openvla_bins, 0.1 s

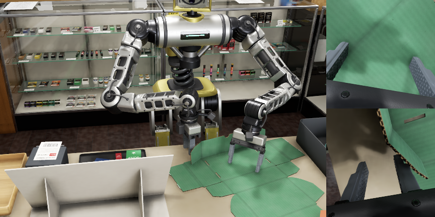R 97 150 1373, 3 89 45, 34 41 -85, 40. L 294 203 1324, -13 96 27, -86 -24 46, 93. Base. Camera 818, 0 -88 -47

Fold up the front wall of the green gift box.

125 129 129 124 129 121 93 125 127 129 128 130 129 218 128 128 128
